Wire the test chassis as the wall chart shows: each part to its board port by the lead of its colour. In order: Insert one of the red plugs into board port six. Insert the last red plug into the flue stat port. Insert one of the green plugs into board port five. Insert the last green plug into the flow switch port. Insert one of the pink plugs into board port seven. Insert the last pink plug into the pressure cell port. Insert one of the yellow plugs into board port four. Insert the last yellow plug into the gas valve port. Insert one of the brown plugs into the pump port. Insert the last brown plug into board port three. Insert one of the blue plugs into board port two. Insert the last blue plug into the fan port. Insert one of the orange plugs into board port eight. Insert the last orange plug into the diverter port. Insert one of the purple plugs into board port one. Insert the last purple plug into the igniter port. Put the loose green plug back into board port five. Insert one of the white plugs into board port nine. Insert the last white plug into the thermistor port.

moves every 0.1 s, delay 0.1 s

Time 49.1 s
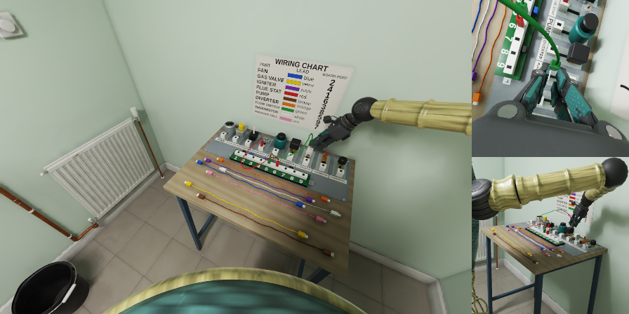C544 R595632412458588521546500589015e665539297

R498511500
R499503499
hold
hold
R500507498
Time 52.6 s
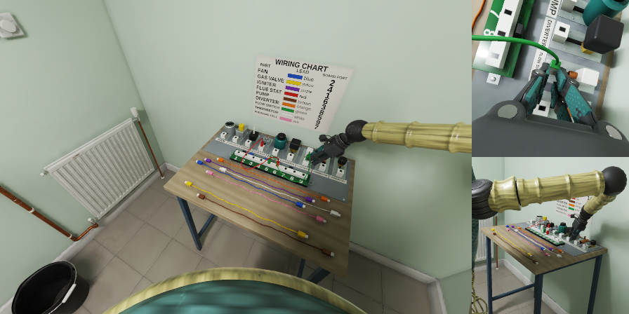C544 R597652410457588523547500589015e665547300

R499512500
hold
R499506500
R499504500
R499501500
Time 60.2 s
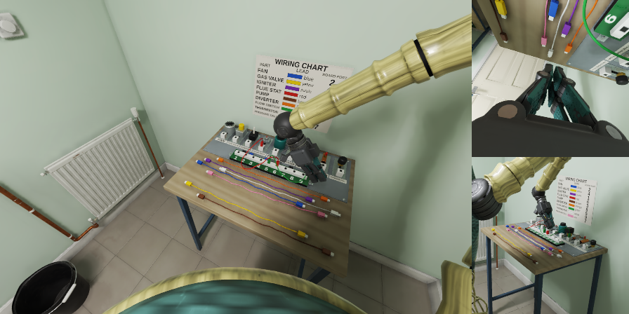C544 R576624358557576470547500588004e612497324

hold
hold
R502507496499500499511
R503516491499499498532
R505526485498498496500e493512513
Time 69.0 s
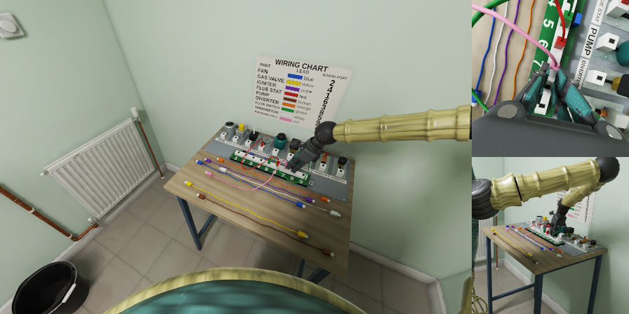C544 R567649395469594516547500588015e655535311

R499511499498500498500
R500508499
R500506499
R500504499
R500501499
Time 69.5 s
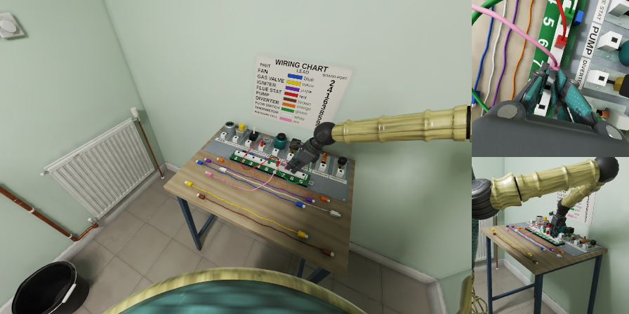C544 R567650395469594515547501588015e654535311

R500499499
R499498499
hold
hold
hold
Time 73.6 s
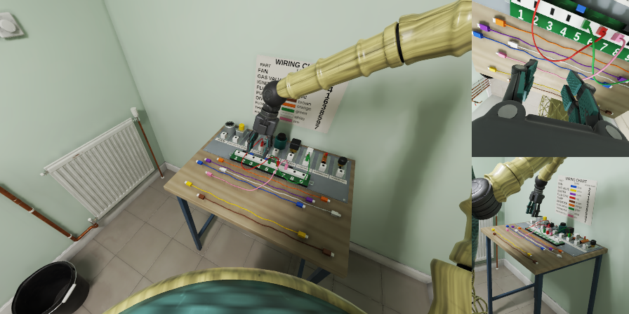C544 R521621392479597486583511446057e604501331

R464508500492529508500
R465509500493529509500
R465510501495529510500
R466511501496528511500e498509507
R466511501496529512500
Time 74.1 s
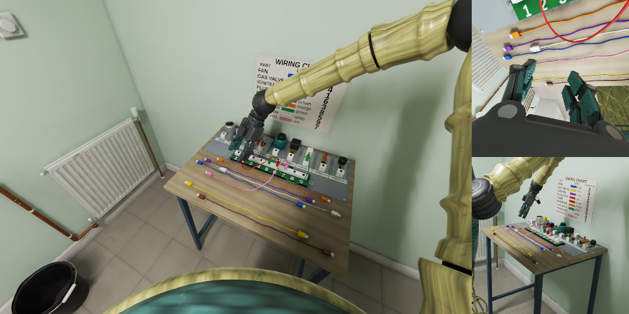C544 R503625392460591490546510412060e598502334

R467512502496529512503
R467512501496528512500
R467512501497528512500
R470515501497525511500
R475520501498521511500
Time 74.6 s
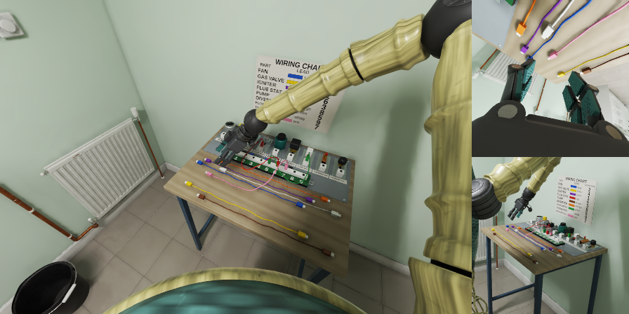C544 R484632393440580510491505401063e592506339

R482525501500516511500
R489528500501510510500
R495524499502505508500
R499518500502501505500
R500509500
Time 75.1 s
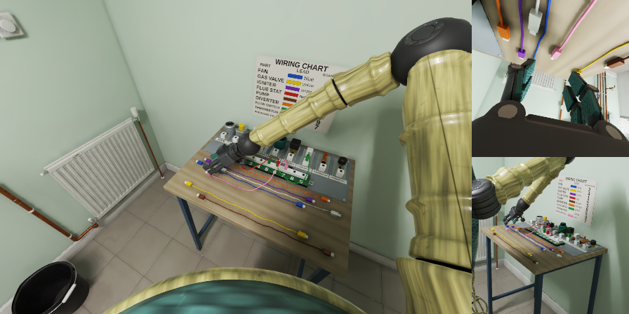C544 R475646394431568525466499406063e596526348

R500503499501500501500
R500500499
hold
R500500500500500501489
R498501500501503503500
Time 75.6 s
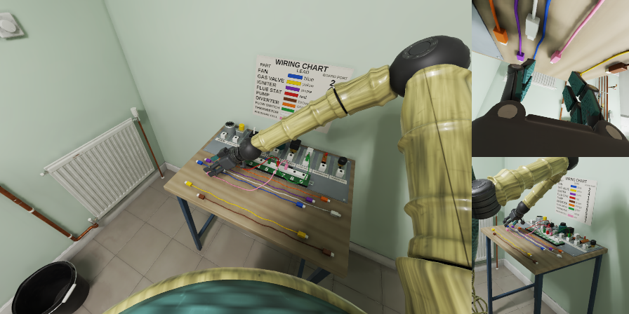C544 R475647394430567525466500406063e597528348

R496503500503506506476
R494505500505508508500e516531504
R494507500505509510488e518538504
R493506499505509510500e518542503
R494507500505509509494e518543502
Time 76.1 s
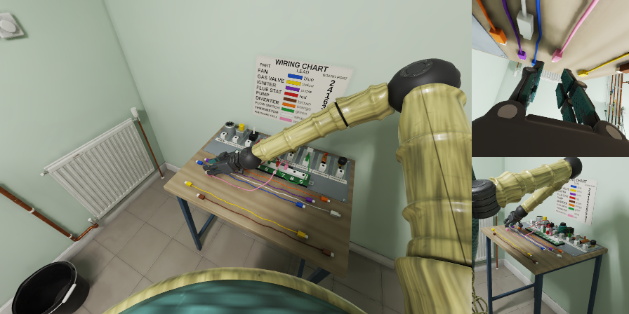C544 R472650394426555538454500411028e605545350

R496509500504507507500e512536502
R497511500503504504500
R498511500
R498510500
hold
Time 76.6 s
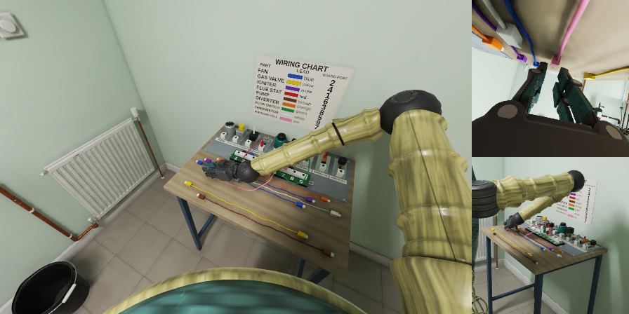C544 R471655394426547548446500416023e608557351

R500502500
hold
R500500500500500500485
hold
hold
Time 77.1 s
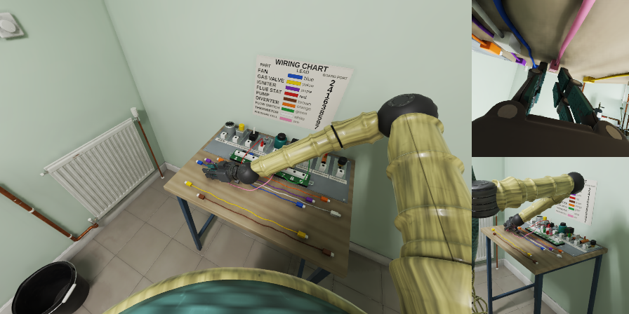C544 R471656394425547548446501416021e608558351

hold
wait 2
R500491500
R500481500
R502470499
R506463499499498498500
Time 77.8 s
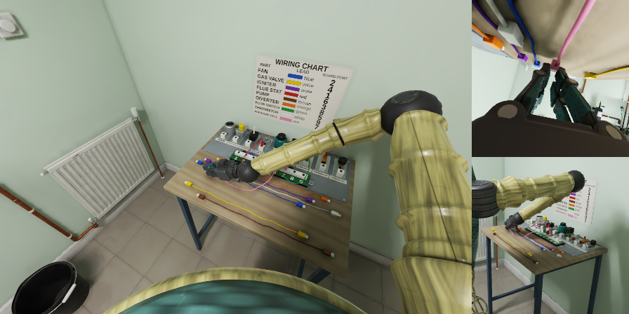C544 R471650394425547548446500416012e609551350

R519463500498494494500
R533467499498490490500
R544474498497487487500
R550480498496485485500
R551484498496484484500
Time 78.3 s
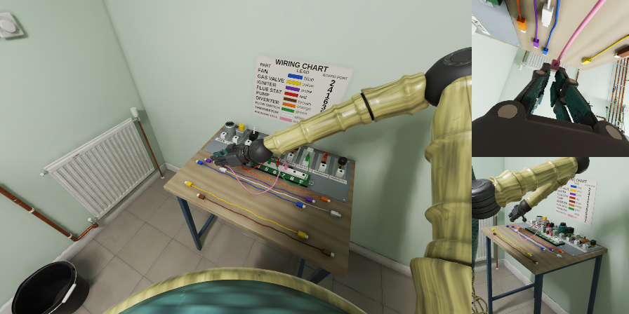C544 R484634393427557537458505409012e614527341

R551484499496484483500e502453473
R552483498496484483500e501458474
R552484498496484483500
R552484498497485484500
R552486498497485483500
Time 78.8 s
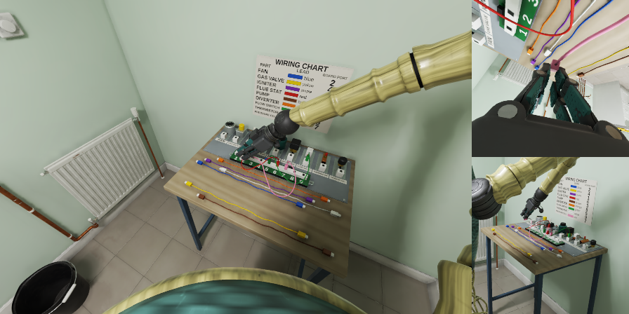C544 R515625392441580511491507401012e618501323

R553487498499484483500e497476482
R554489498500484483500e498480483
R555492498502484484500e497480484
R555494499504484484500e497480484
R555495499506485484500e497482484
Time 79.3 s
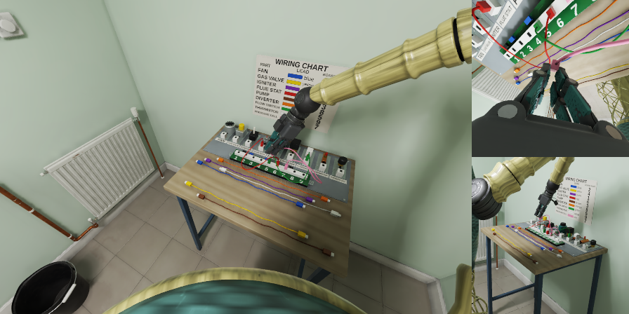C544 R544619391465594499522507403012e619491314

R555497499507485484500e498483483
R555500499508484485500e498483483
R555502499509484485500e498484483
R554502499510485485500e499484482
R554501498510485486500e498484483
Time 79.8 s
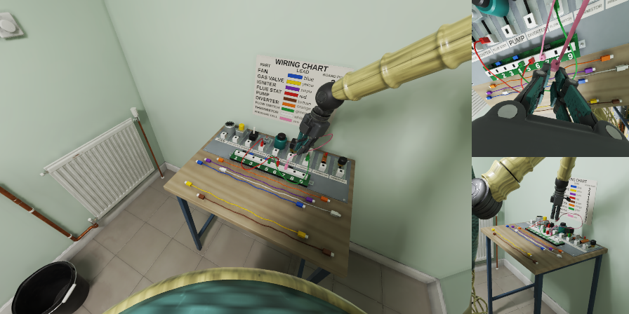C544 R574618390490599507551511415012e620483303

R554501498510484486500e497484483
R555501499511484486500e494485485
R554501499511485486500e491485487
R554501499510485485500e486485490
R553503499510485486500e477484497
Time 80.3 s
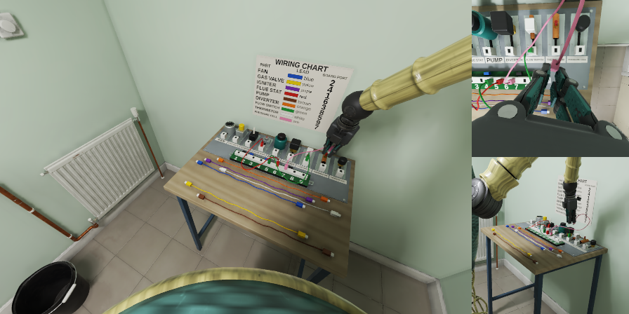C544 R603619390509596527575511435012e619476295

R549505500510486487500e464484508
R535510500507490490500e457488519
R520516499504494494500e472499521
R513518499502496496500e505510511
R510523499501497497500e535521502
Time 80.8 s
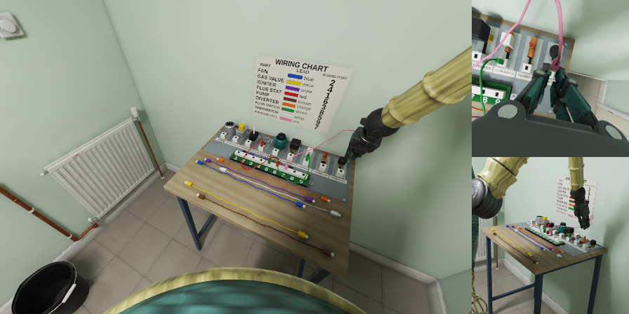C544 R623625389518589542588504452012e609473301

R506529499e546529501
R502529500e540529502
R499522501501500500500e529523502
R498511499e515513502
hold
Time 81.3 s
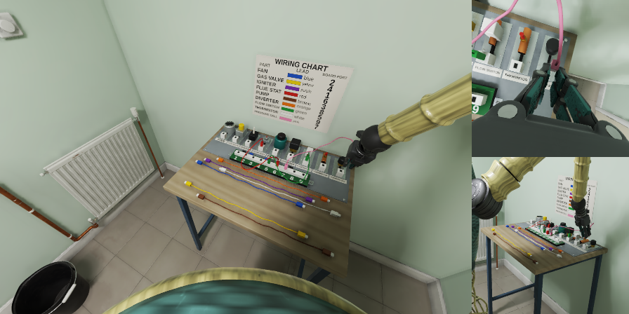C544 R624638389519588543589503454012e625485302

R499500499
hold
hold
hold
R498506498
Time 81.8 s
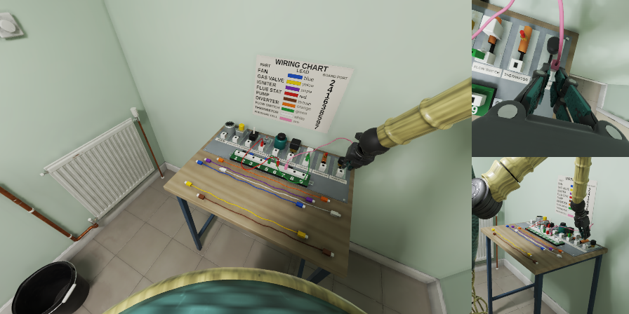C544 R624639389519588543589503454012e626486302

R496513498501500499500
R495519498
R495519498501500499500
R496516498
R497511499e506511505
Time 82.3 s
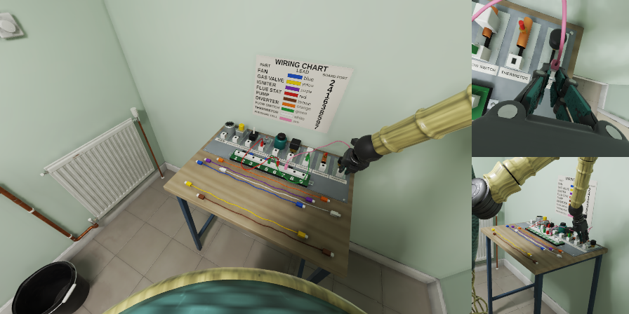C544 R622646389520587544589503454012e633494304

R499509499e502508505
R499507500e503507503
R500506500e504506502
R500505500e504505502
R500505500e502504502
